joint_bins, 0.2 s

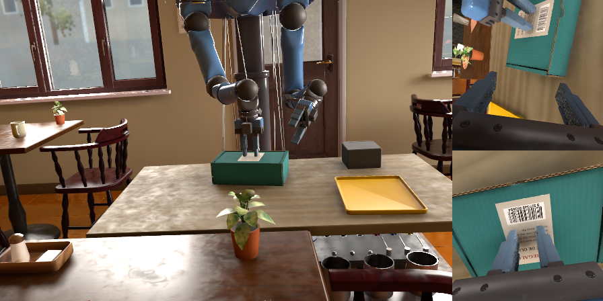R joints -29 38 62 0 -100 34, 581 58 95, 0 0 -100, 9 100 0, 30. L joints 18 -10 121 38 -74 59, 503 212 145, 69 -40 -61, -64 6 -76, 94. Torso joints 663. Base. Camera 1975 231 484, -95 -18 -26, -16 98 -7

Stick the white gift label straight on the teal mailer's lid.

123 115 150 128 119 133 81 128 128 127 128 128 128 255 128 128 128 128
